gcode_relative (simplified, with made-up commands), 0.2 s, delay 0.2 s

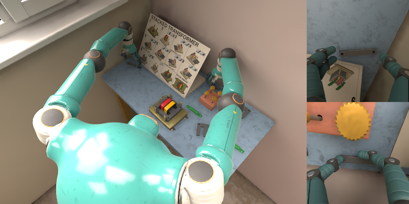R 630 -221 27, 0 1 -100, 27 96 1, 53, tips 0 -38 145, 12 7 140, -12 57 146. L 636 302 52, -1 -1 -100, 25 97 -1, 90, tips 0 54 146, 12 -53 147, -12 -53 147. Base. Camera -96 -183 916, 48 24 -84, 37 -93 -6

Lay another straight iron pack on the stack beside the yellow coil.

T1 G91 G1 X-16.7 Y3.0 Z38.2 A-0.2 B0.0 C5.0 S38.6
T2 G91 G1 X0.0 Y0.0 Z0.0 A0.0 B0.0 C0.0 S90.5
